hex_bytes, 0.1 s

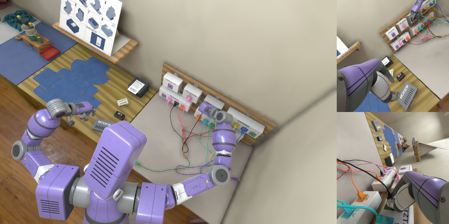R 333 1013 630, 27 77 57, -89 -2 45, 2, tips 18 34 123, 16 58 126, 7 45 63, -10 43 56. L -336 987 521, 1 100 0, -66 1 -75, 15, tips 15 -25 124, 15 -68 125, 6 -43 75, -10 -40 67. Base. Camera 1251, 9 86 50, 99 -10 0

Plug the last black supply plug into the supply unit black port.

80C7FF805800800800FFF800800800800800800800800800800800800800800800800800800D5F800800800800800800800800800800800800800800800
